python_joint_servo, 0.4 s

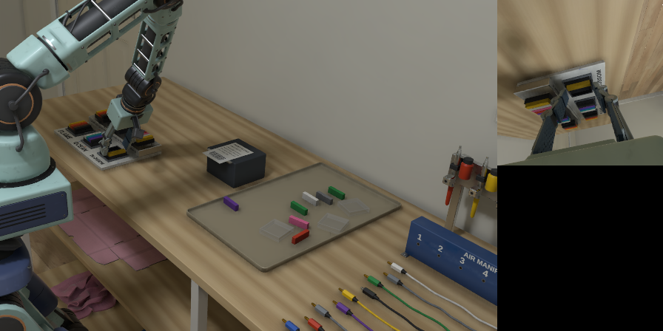R joints 2 56 39 114 1 7 -76, 396 372 811, -4 54 -84, -100 -8 -1, 57. Torso joints 369. Base. Camera -224 -1047 1533, 54 71 -45, 81 -58 6
arm.servo_j([0.036, 0.980, 0.683, 1.982, 0.021, 0.128, -1.330])
arm.gripper.move(0.057)
torso.move(0.369)
base.move(0.000, 0.000, 0.000)

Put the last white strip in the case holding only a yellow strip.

arm.servo_j([0.045, 0.862, 0.695, 2.015, 0.060, 0.177, -1.268])
arm.gripper.move(0.060)
